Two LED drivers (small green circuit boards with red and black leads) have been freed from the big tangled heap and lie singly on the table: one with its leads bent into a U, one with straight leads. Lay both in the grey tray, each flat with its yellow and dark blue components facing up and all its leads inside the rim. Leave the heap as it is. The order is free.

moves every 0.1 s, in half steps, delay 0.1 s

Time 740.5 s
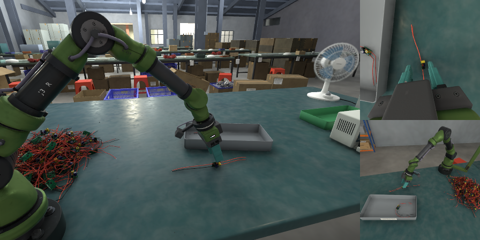C523 R531594393536593510526500403042e455497355

R504526501501498494497
R504530499
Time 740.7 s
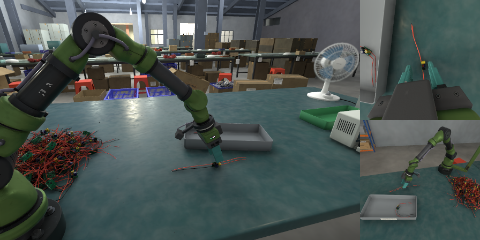C523 R531596393537592510526500404042e455497355

R502526502
R499518506
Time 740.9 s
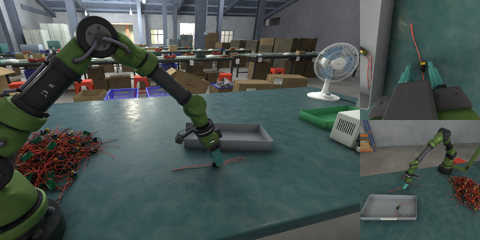C523 R531599393538592510526500404039e456499356

R497508513
R496500517
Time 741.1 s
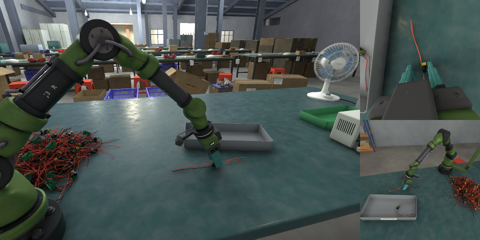C523 R531601394538592510526500404039e457500357

R494496520
R494494520
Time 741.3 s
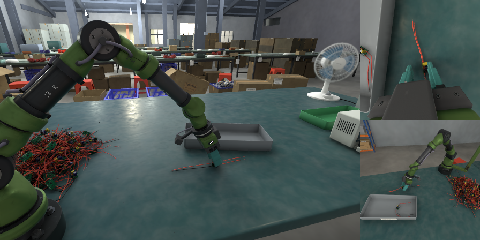C523 R531601396538592510526500404039e456500358

R496494517
R501494504
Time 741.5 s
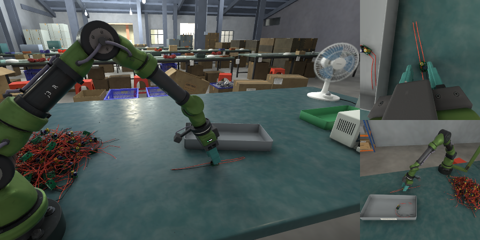C523 R530600398538592510526500404039e456500360

R503496493
hold
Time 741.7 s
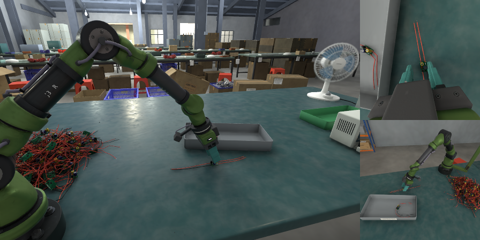C523 R530600398538592510526500404039e455500360

hold
hold
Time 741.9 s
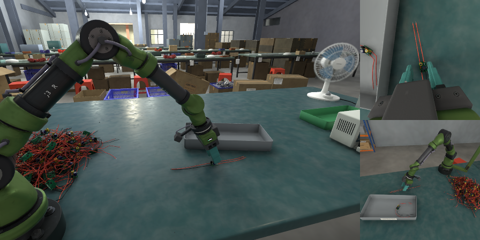C523 R530600398538592510526500404039e455500359

R503500497504498491500
R507502496506498482500
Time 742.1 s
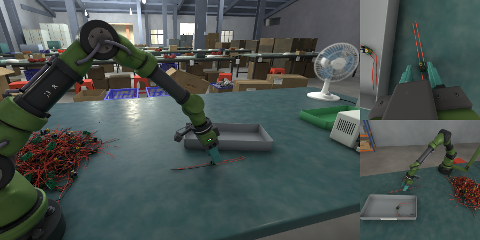C523 R530600398539591511527500404039e455500359

R509502496506500478500
R509504496504502481500
